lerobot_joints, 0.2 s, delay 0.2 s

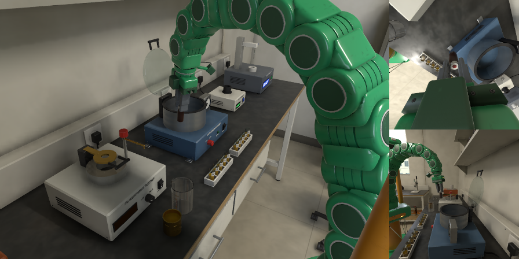R joints -16 8 -6 19 9 23 -85, 644 249 261, 18 5 -98, 95 25 19, 22. Camera -209 438 653, 84 -24 -49, -26 -97 2
{"j1.pos": -16.4, "j2.pos": 7.8, "j3.pos": -5.6, "j4.pos": 18.8, "j5.pos": 9.4, "j6.pos": 23.4, "j7.pos": -85.4, "grip.pos": 24}

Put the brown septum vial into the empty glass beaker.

{"j1.pos": -20.9, "j2.pos": 4.8, "j3.pos": -8.0, "j4.pos": 22.2, "j5.pos": 14.7, "j6.pos": 23.1, "j7.pos": -83.6, "grip.pos": 17}
